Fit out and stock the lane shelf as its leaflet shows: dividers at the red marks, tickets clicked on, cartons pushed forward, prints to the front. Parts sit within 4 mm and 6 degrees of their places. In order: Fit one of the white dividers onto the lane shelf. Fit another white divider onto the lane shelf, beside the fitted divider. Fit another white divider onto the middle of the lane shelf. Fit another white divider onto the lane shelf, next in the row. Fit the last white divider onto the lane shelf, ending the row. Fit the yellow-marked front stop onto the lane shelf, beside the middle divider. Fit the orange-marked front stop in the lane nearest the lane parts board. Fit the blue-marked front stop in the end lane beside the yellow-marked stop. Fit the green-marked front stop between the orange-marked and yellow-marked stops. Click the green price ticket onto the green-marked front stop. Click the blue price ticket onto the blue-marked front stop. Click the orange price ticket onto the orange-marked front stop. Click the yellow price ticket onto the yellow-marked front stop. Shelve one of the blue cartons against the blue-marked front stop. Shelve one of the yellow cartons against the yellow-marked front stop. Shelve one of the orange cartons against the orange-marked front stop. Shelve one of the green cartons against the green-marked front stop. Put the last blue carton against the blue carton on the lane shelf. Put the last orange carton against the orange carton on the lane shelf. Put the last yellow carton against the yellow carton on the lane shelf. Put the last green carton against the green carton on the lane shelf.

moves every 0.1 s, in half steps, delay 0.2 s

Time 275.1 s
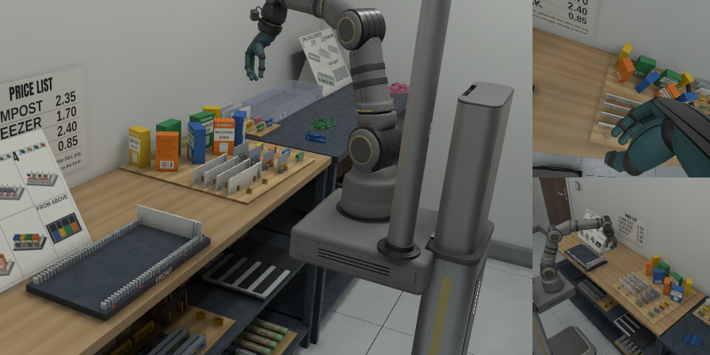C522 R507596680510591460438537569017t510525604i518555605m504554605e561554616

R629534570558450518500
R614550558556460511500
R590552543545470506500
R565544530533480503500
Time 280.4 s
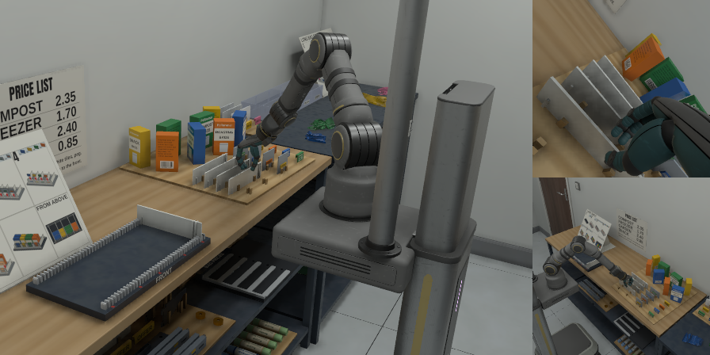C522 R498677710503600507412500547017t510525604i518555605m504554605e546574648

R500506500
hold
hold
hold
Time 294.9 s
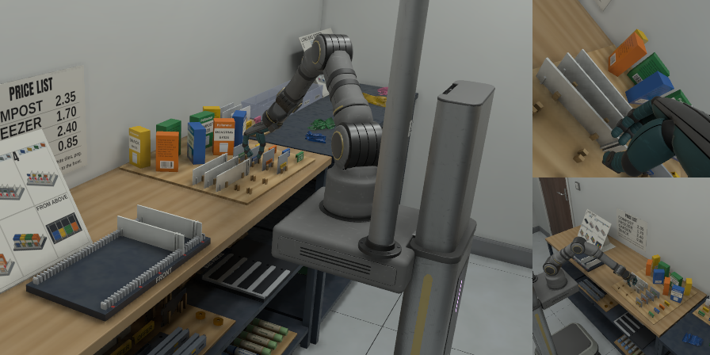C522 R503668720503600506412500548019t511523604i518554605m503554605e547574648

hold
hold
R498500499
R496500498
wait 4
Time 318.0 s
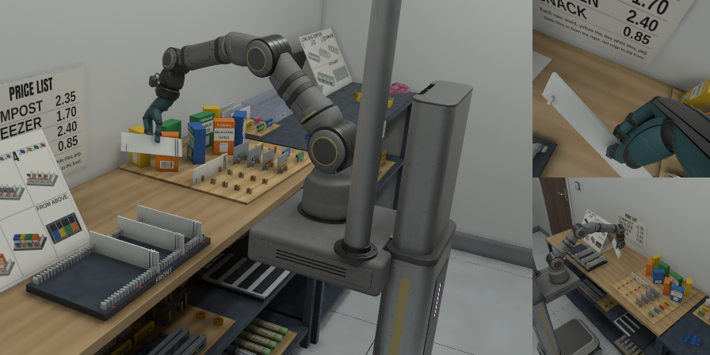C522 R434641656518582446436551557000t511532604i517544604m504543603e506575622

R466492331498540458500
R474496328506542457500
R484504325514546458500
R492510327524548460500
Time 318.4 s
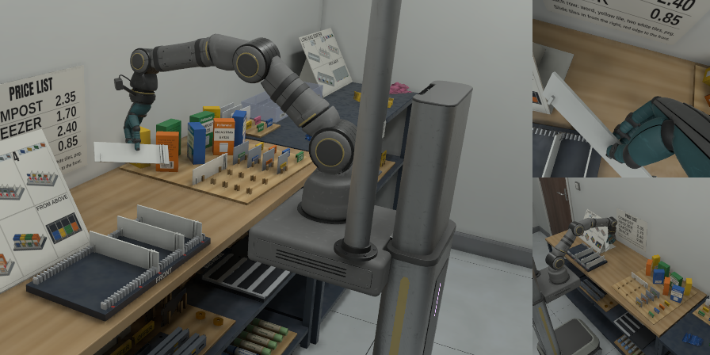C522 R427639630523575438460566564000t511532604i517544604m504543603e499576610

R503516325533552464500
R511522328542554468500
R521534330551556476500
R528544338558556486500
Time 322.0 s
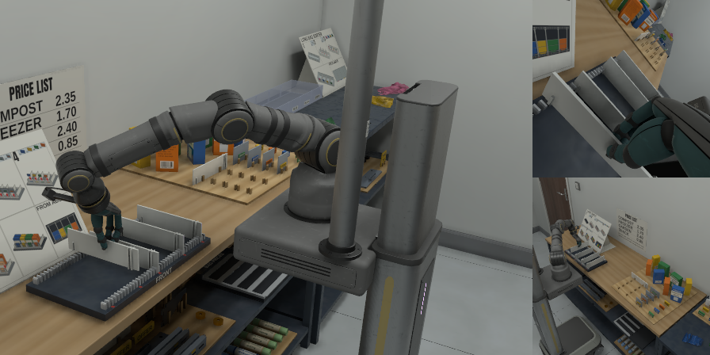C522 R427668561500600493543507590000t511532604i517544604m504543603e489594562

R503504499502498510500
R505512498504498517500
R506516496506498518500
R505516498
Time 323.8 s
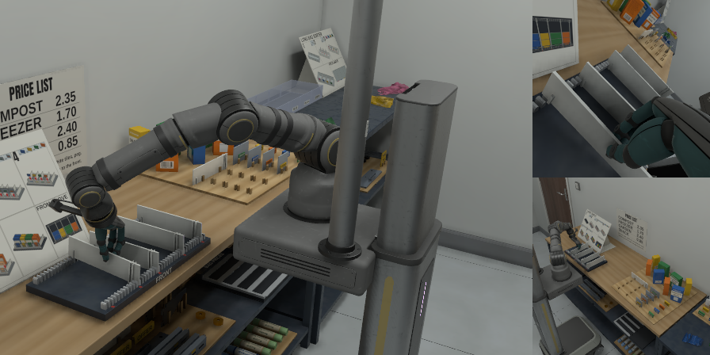C522 R428674560491600496542508590000t512532604i517544604m504543603e492593559

R498506504495500491500
R498506504495500491500
R498506504495500491500
R498506504495500491500
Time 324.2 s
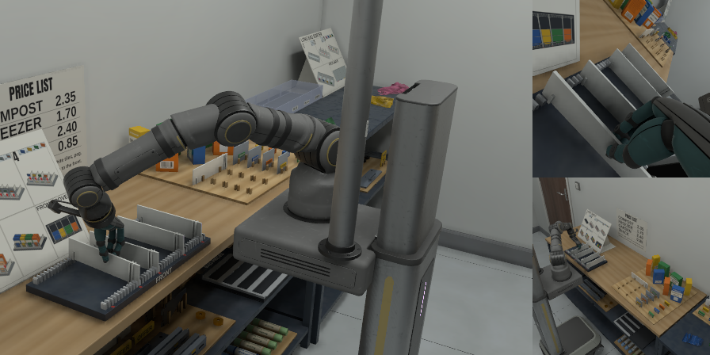C522 R428675560495600494542508590000t512532604i517544604m504543603e490595560

R497508503
R497508503
R499506502
hold
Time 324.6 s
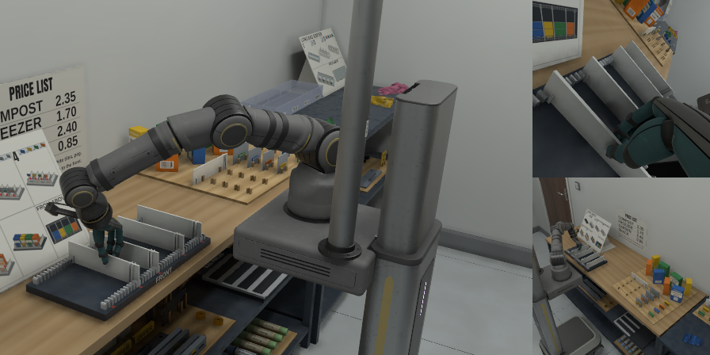C522 R428676560499600492543508590000t512532604i517544604m504543603e488597562

hold
Rt499493500i500506500m500507502
Rt498485499i500509501m500513502
Rt499485498i499510500m501512501
Rt499489499i500508500m500508501
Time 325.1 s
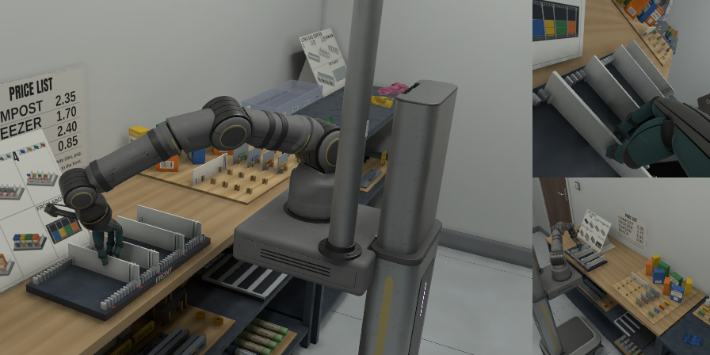C522 R428677560499600491543508590004t511529604i517546604m504546604e488597562

Rt500500501i500502500m500500501
Rt500505501i501499501m499497501
hold
hold
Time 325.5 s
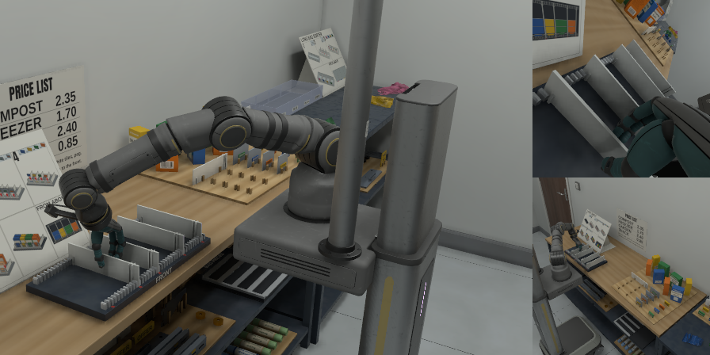C522 R428677560499600491543508590024t510518604i517554605m504555605e488597562

hold
Rt500501500
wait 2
R499482502
R500464504498500499500
R496442515493496497500
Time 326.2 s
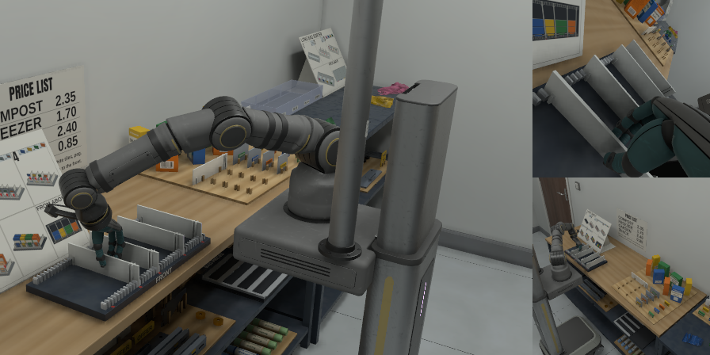C522 R428677560499600491543508590017t510523604i518552605m504553605e488597562

R490430533485492494500
R479430565469482487500
R467440597454472480500
R462452625441462481500
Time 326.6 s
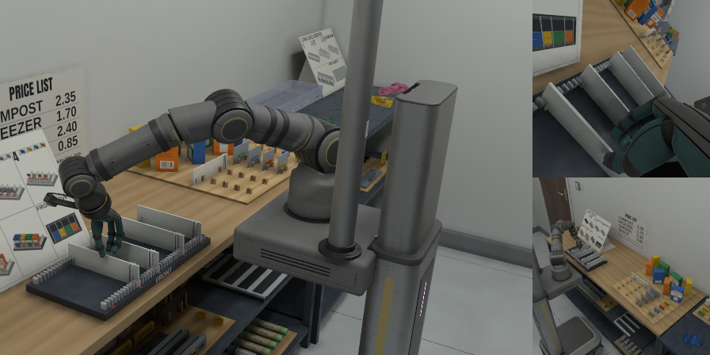C522 R427669562501599487541512591017t510523604i518552605m504553605e489590565

R460462644435454485500
R463472658433450495500
R469480668433450504500
R477486675439450515500
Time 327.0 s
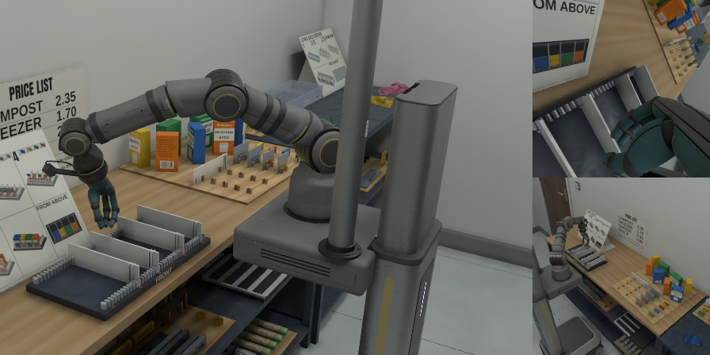C522 R422661580516590460525536590017t510523604i518552605m504553605e485585583

R484490678446450525500
R495492679453452532500
R504494678462454538500
R516498676469458541500
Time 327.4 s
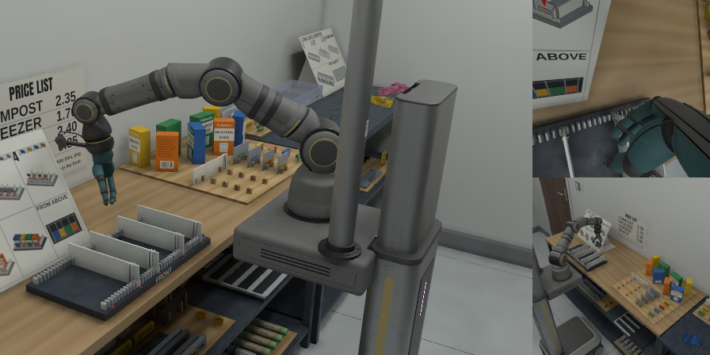C522 R418659605524574438498564576017t510523604i518552605m504553605e484584603

R524500673479460543500
R532502673487462545500
R540502670494464545500
R548504667500468546500
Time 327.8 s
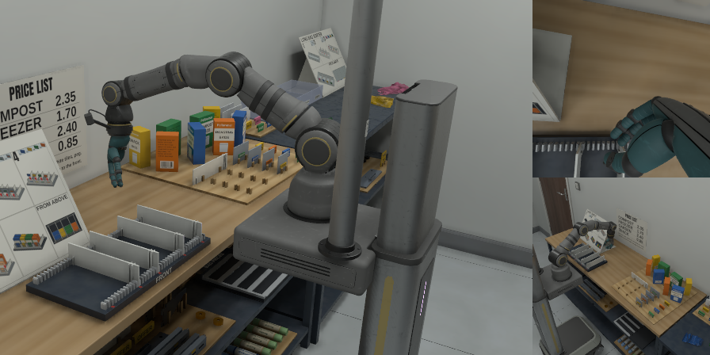C522 R420658632524569431468572561017t510523604i518552605m504553605e489584619

R555504665506470546500
R563506662513472545500
R569508658517474542500
R576510652523476538500
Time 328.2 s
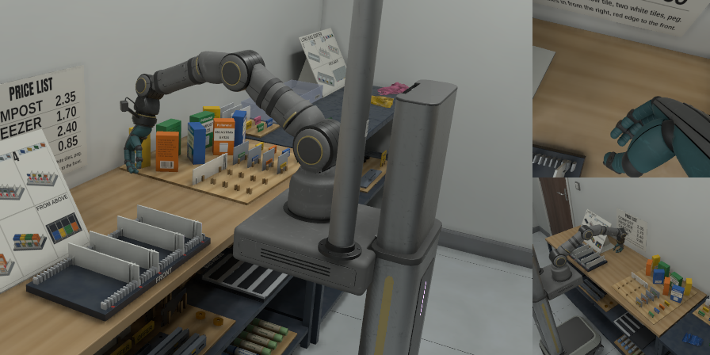C522 R427659658518574435441561553017t510523604i518552605m504553605e497585633

R582512648526478535500
R590514645531480533500
R594518641532482531500
R600522637536484527500
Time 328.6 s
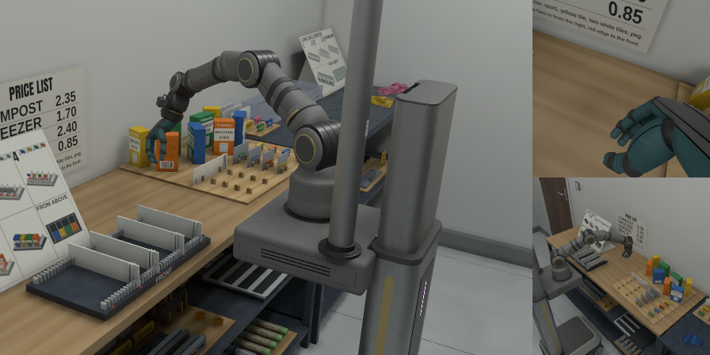C522 R439661682510584446424541550017t510523604i518552605m504553605e507586643

R603526631538486523500
R603526620538488518500
R595526608536490518500
R577520585529492513500
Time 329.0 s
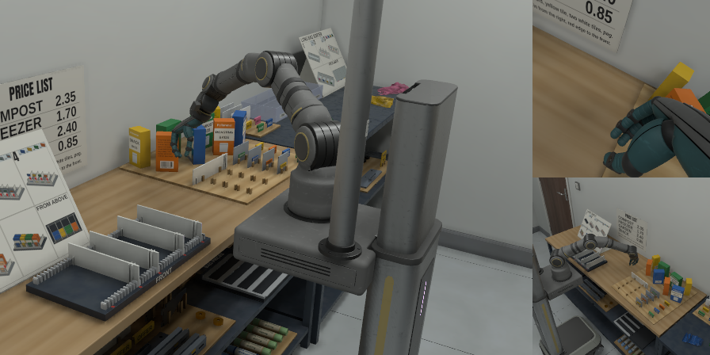C522 R454665704501593463415520549017t510523604i518552605m504553605e517588650

R556516561522494509500
R534510537
hold
hold
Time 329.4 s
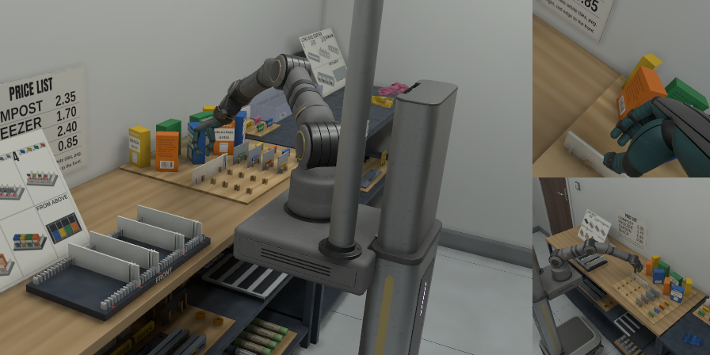C522 R465668717495597477412507547017t510523604i518552605m504553605e524591654

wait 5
R499500497
hold
hold
hold
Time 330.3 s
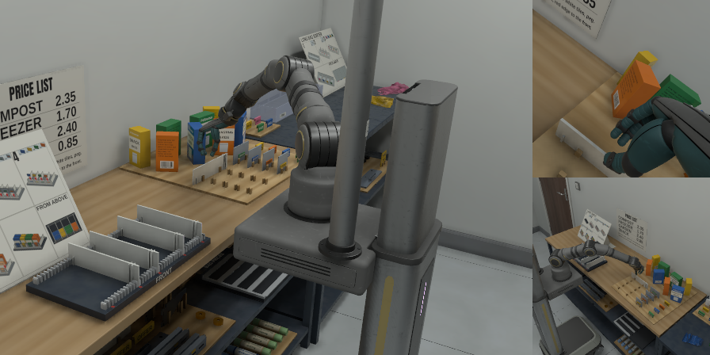C522 R467669719495598479412505546017t510523604i518552605m504553605e525591654

hold
B500496500
B500487500
B500479500
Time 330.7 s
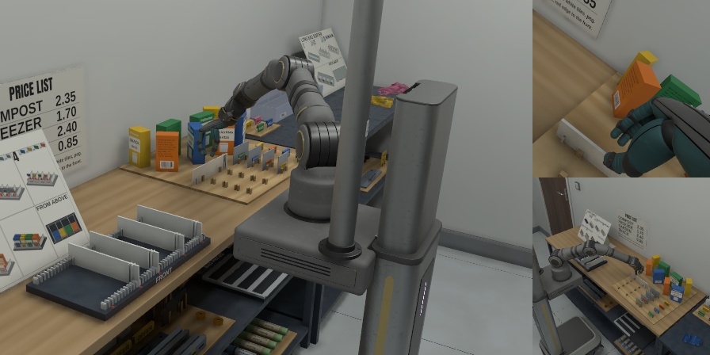C522 R467668719495598479412505546017t510523604i518552605m504553605e525591655

B500479500
hold
hold
hold
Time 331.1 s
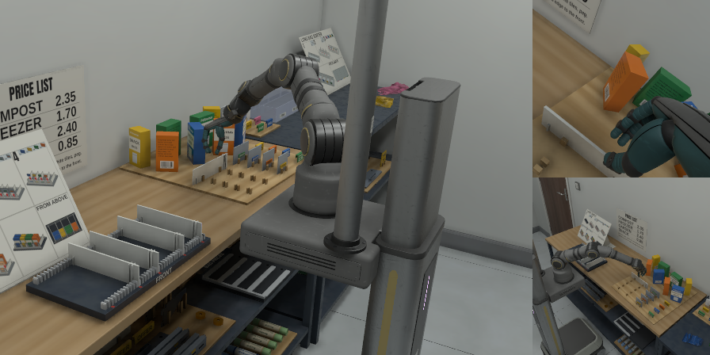C522 R471669726495598479412505546017t510523604i518552605m504553605e528591661

hold
hold
hold
hold
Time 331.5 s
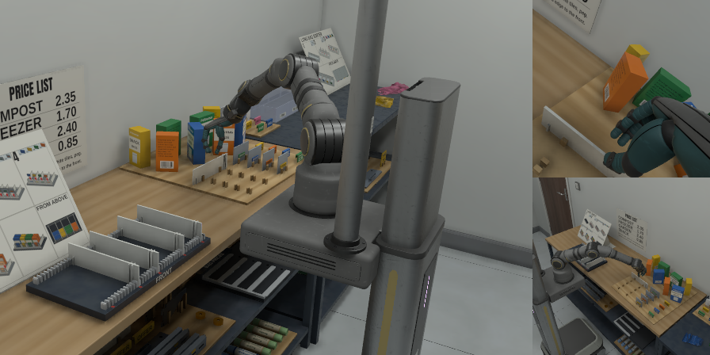C522 R470669725495598479412505546017t510523604i518552605m504553605e528591661

R500514500
R499528502
R501542503
R499548502501500503500
R499548502
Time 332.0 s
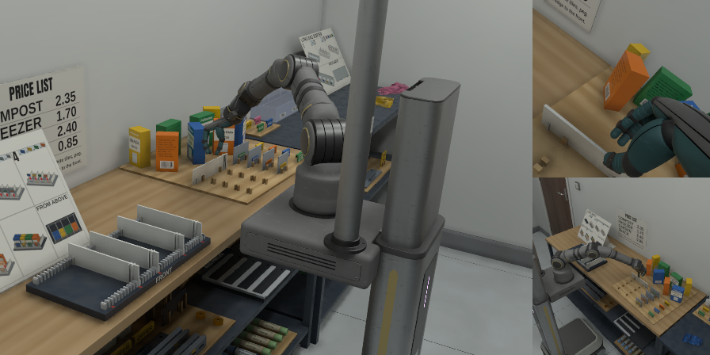C522 R470671725495598479412506546017t510523604i518552605m504553605e528593662

R500542500
R500528500
R500516500
hold
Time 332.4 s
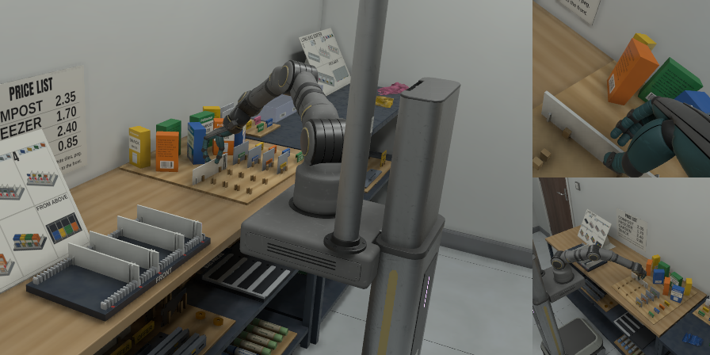C522 R470678726494598479412504546017t510523604i518552605m504553605e528597663

hold
hold
hold
Rt501510500i500491499m500491498
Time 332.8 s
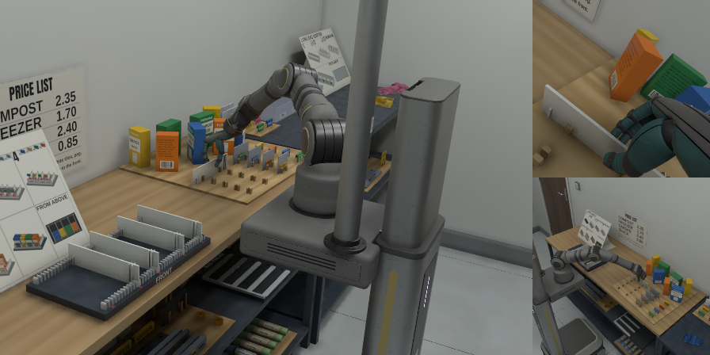C522 R470680726494598479412504546017t510523604i518552605m504553605e528597663

hold
hold
hold
Rt501505500i499498499m500498500
Rt501507499i499497499m500497500
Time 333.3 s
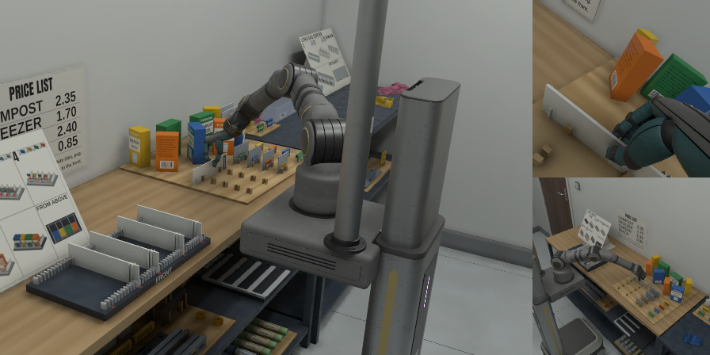C522 R470680726494598479412504546002t511531605i518545605m504545604e528597663

Rt502509498i499496498
Rt502510497i499495498m500496498
Rt502511496
Rt502512496i500494498m500495497
hold
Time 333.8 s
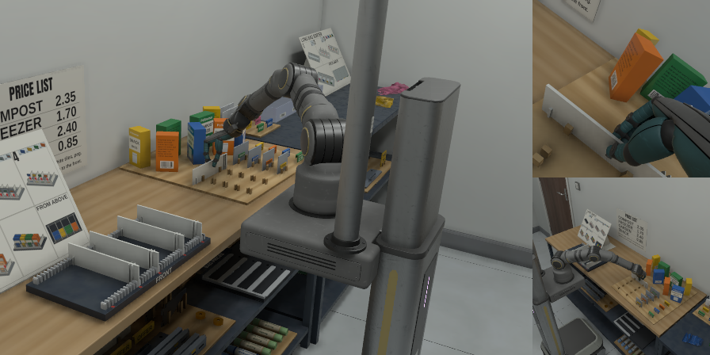C522 R470679726494598479412504546000t511532605i517544604m503544605e528597663

hold
R500488500
R500476500
R500460500
R500450500
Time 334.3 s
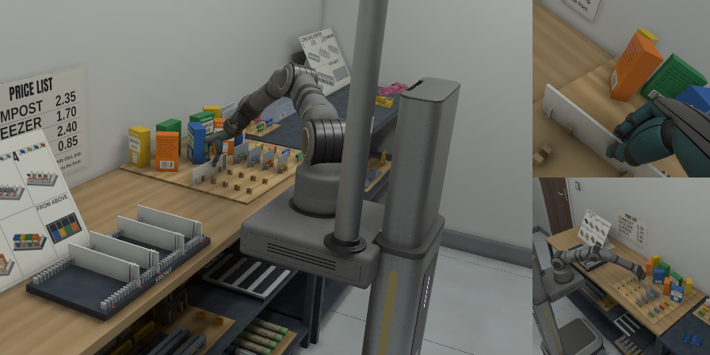C522 R470679726494598479412504546000t511532605i517544605m503544604e528597663

R500450500
R500458500
R500472500
hold
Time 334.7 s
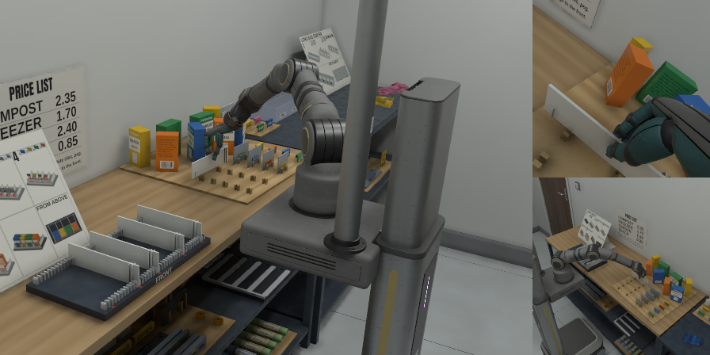C522 R470672726494598479412504546000t511532605i517544605m503544604e529592662

hold
hold
hold
R501482498
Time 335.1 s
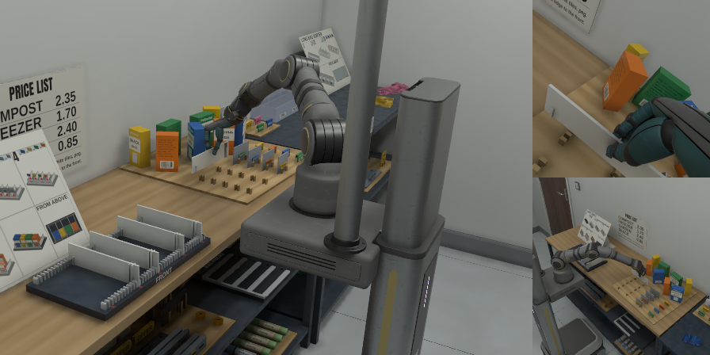C522 R470669726494598479412504546000t512532605i517544605m503544604e529592661

R503462497
R509432495
R511412494
R511412494
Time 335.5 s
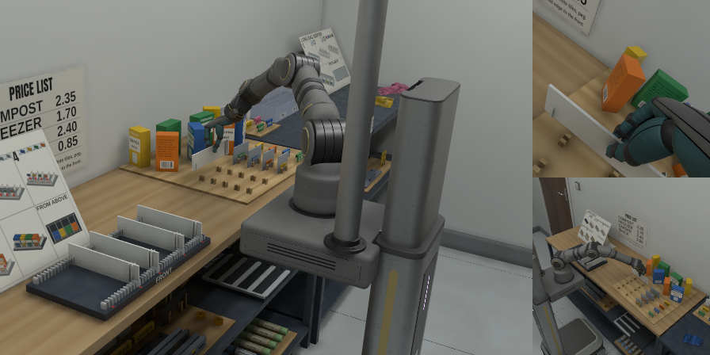C522 R471665725494598479412504546000t512532605i517544605m503544604e529589660

R509428495
R505452498
hold
hold
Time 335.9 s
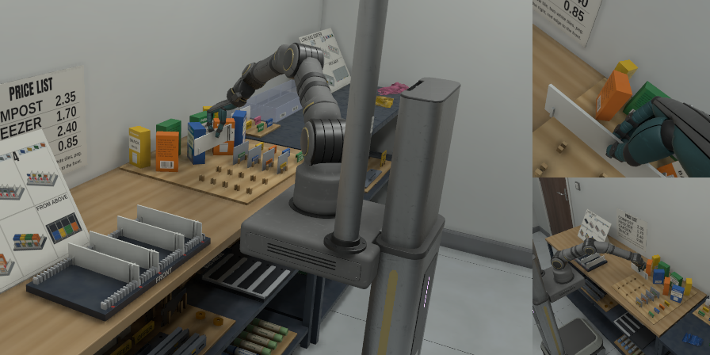C522 R472653725494598480412504547000t512532605i517544605m503544604e531582657

hold
hold
hold
B499502500
B495509500
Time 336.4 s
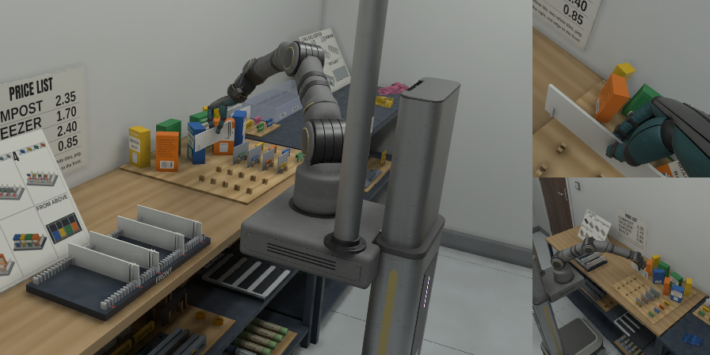C522 R472652725494598479412504546000t512532605i517544605m503544604e531582657

B489519500
B484530500
B479539501
R500498496 B474546501
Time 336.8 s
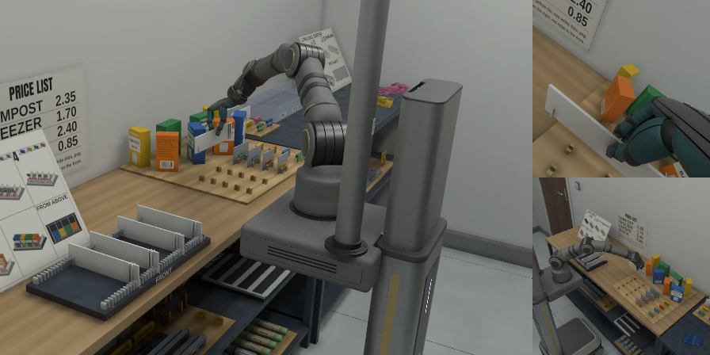C522 R473652717494598479412504546000t512532605i517544605m503544604e531582648

B471552500
B469557500
B468559501
B467559501
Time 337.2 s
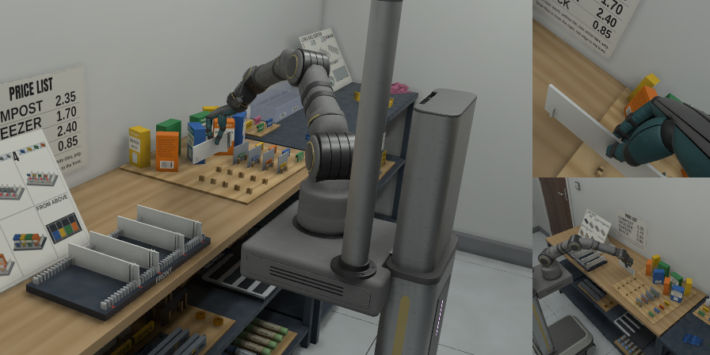C522 R474652692494598479411504546000t512532605i517544605m503544604e532582624

B468558500
B470555500
B473549500
B476542500
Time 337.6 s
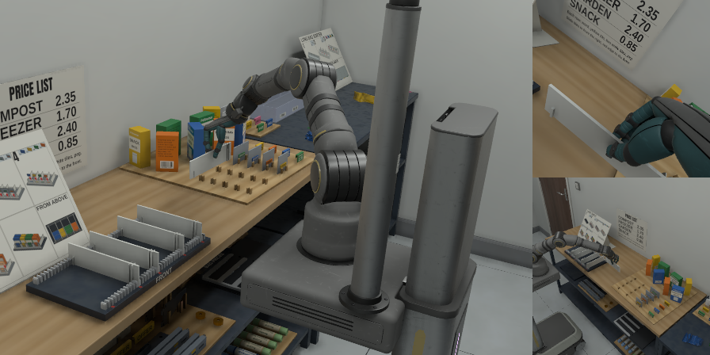C522 R475652664494598479411504546000t512532605i517544605m503544604e533582596

B481534501
B486525501
B492515500
hold
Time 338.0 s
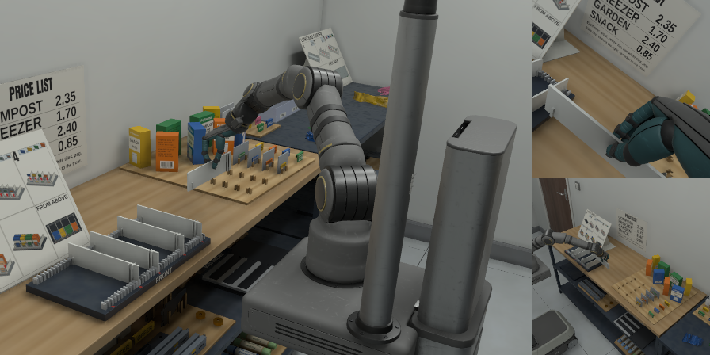C522 R476652646494598480411504546000t512532605i517544605m503544604e534582579

hold
hold
hold
hold
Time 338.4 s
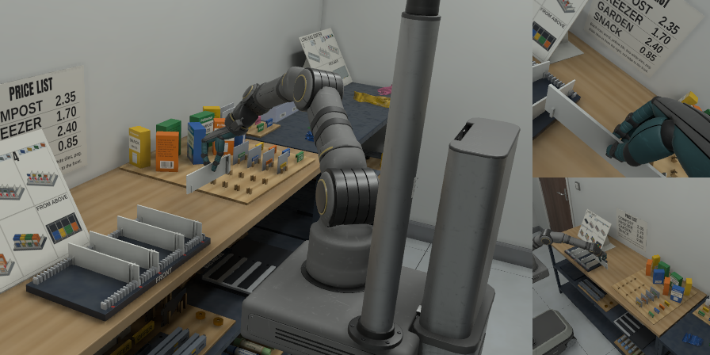C522 R476652645494598479411504546000t512532605i517544605m503544604e534582578

R488496486495504496500
R475492472488506493500
R454484445478512486500
R435480422470518478500
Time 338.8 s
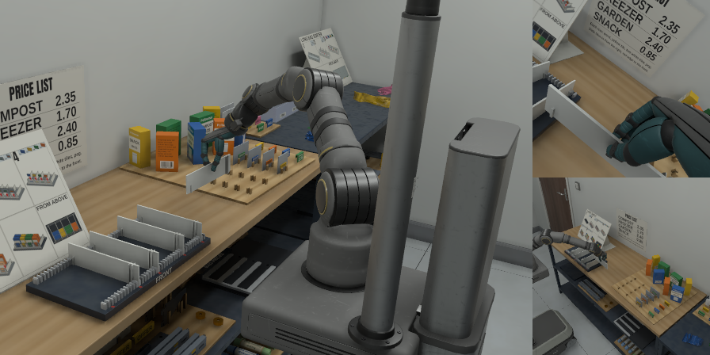C522 R474652644495597477412506547000t512532605i517544605m503544604e533581577

R419478400464526472500
R409482383462532466500
R405486372464536463500
R405494366470540459500
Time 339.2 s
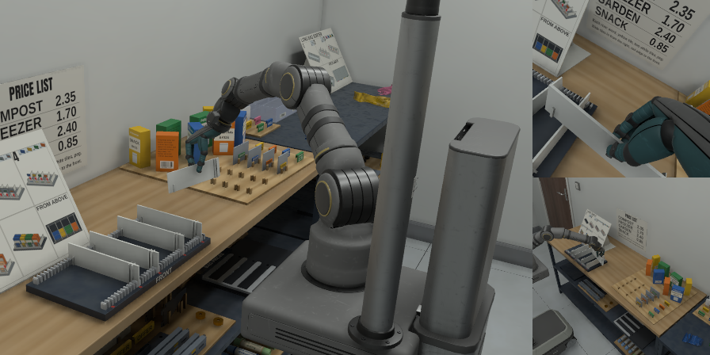C522 R464649630503592461420526554000t512532605i517544605m503544604e524579572

R407500362478544456500
R411504357485546454500
R414510354494552454500
R420512352504556456500
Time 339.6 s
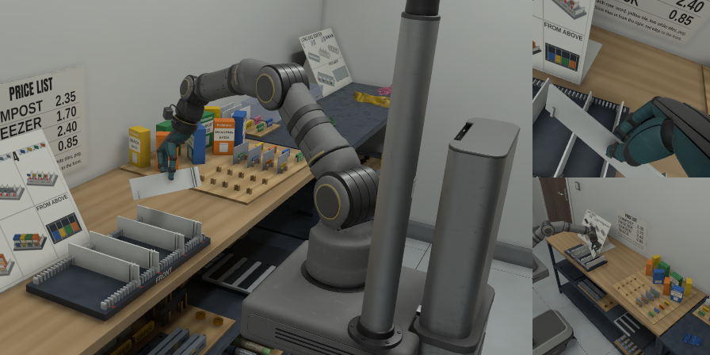C522 R449648608513583446442550564000t512532605i517544605m503544604e512577562

R423516349516560459500
R428518349525564463500
R433522352537566470500
R439526354545566480500
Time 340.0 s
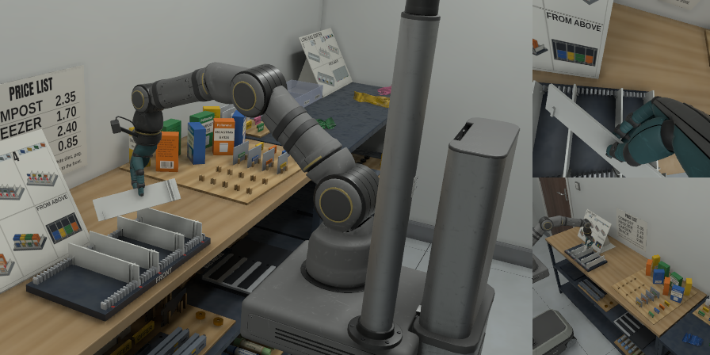C522 R437651585515582445477557579000t512532605i517544605m503544604e501577548

R443530360553564492500
R447534364558560503500
R451542370559556514500
R456548374559552525500
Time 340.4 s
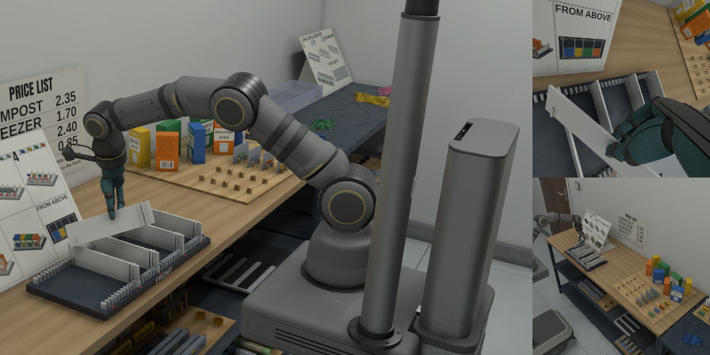C522 R427656563506593464511535593000t512532605i517544605m503544604e494579530

R462550386554546532500
R468550402549538534500
R478542425538528529500
R483532447527518523500
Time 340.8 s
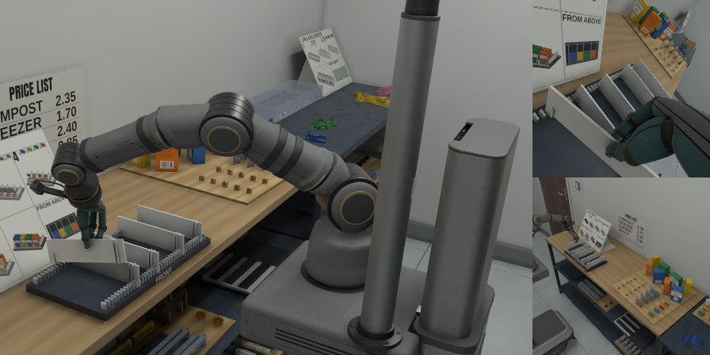C522 R420664546488599494533510594000t512532605i517544605m503544604e491585511

R490518467515510515500
hold
hold
hold
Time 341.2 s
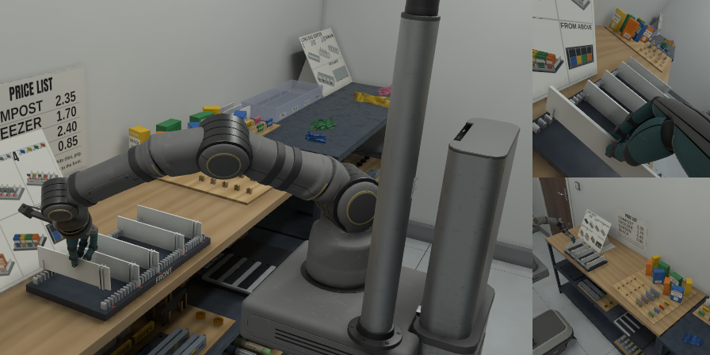C522 R417668540478597507540502592000t512532605i517544605m503544604e491590504

hold
R501500503
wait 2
R502500505500502500500
R502500505
R502500505
hold
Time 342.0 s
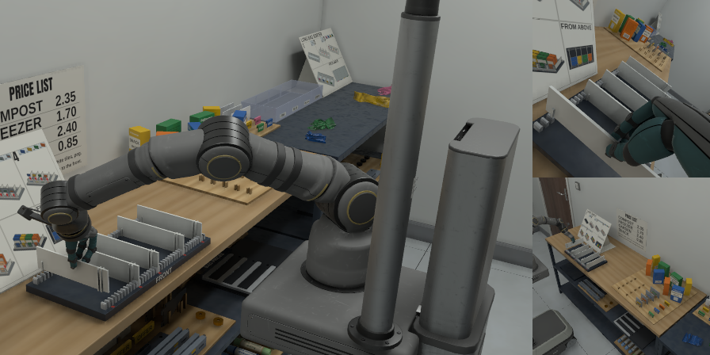C522 R417668539478597508540502592000t512532605i517544605m503544604e491590504

hold
hold
R504500502503496508500
R506504501509492515500
R506508501509492515500
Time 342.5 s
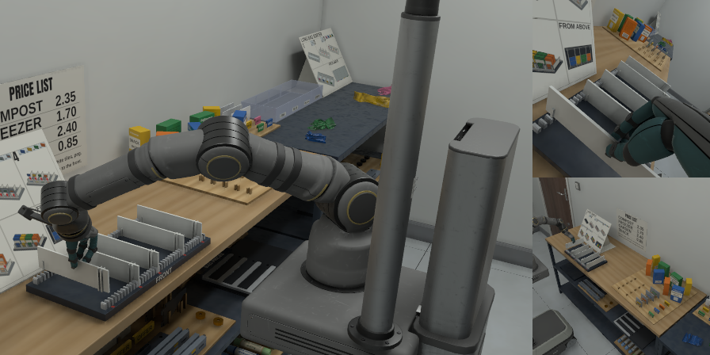C522 R417668540478597508541502591000t512532605i517544605m503544604e491590504

R504510500
R502514501
R501518503
R501520503
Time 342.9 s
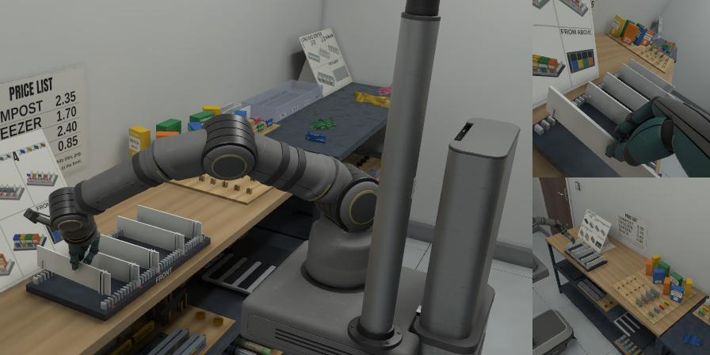C522 R418669540471595511537501593000t512532605i517544605m503544604e493589500

R502518501
R504514500
R510508498
hold
